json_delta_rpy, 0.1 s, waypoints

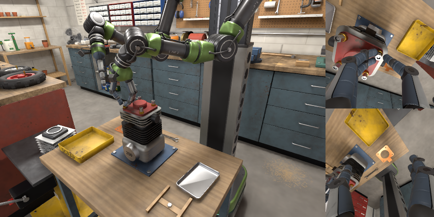R 534 -335 310, 0 0 -100, -59 -81 0, 126, tips 0 -75 146, 12 74 147, -12 74 147. L 586 -146 255, 3 2 -100, 37 -93 -1, 13, tips 0 16 145, 12 -14 146, -12 -15 147. Base. Camera 1027 395 549, -70 -56 -44, -61 79 -4

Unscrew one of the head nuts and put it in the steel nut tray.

{"right": {"position": {"x": 0.1, "y": -0.5, "z": -0.8}, "rotation": {"roll": 0.0, "pitch": -0.1, "yaw": 0.0}, "index": {"index_x": 0.0, "index_y": -0.1, "index_z": 0.0}, "middle": {"middle_x": 0.0, "middle_y": -0.1, "middle_z": 0.0}}, "left": {"position": {"x": -1.6, "y": -1.2, "z": 0.0}, "rotation": {"roll": 0.9, "pitch": -3.1, "yaw": -45.9}, "grip": 0.16, "thumb": {"thumb_x": 0.0, "thumb_y": 2.8, "thumb_z": 0.0}, "index": {"index_x": 0.0, "index_y": -4.4, "index_z": 0.0}, "middle": {"middle_x": 0.0, "middle_y": -3.0, "middle_z": 0.0}}, "base": {"forward": 0.5, "left": 0.4, "turn_left": 0.0}}
